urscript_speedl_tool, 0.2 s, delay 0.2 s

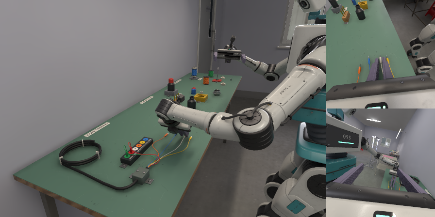R 337 143 1059, -25 7 -97, -97 -7 24, 128. L 89 441 826, 33 71 63, 89 0 -46, 13. Base. Camera 467, -1 36 93, 100 2 0

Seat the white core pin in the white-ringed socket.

speedl(in_tool([0.000, 0.000, 0.000, 0.00, 0.00, 0.00]), a=5) # right
rq_move(0) # right
speedl(in_tool([0.000, 0.002, 0.013, 0.00, 0.00, 0.00]), a=5) # left
rq_move(230) # left
set_base([0.000, 0.000, 0.00])
